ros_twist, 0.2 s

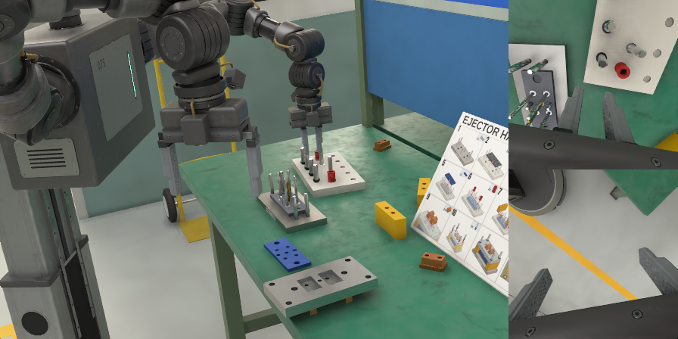R 411 -389 1222, 0 0 -100, 99 -13 0, 110. L 453 489 954, 0 -1 -100, 96 29 0, 25. Base. Camera 646 -1220 1568, -19 91 -36, 98 16 -11

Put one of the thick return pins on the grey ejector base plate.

right_twist: {linear: {x: 0.000, y: 0.000, z: 0.000}, angular: {x: 0.00, y: 0.00, z: 0.00}}
right_gripper: {position: 0.110}
left_twist: {linear: {x: 0.091, y: 0.172, z: -0.063}, angular: {x: -0.01, y: 0.02, z: 0.00}}
left_gripper: {position: 0.026}
cmd_vel: {linear: {x: 0.000, y: 0.000}, angular: {z: 0.00}}
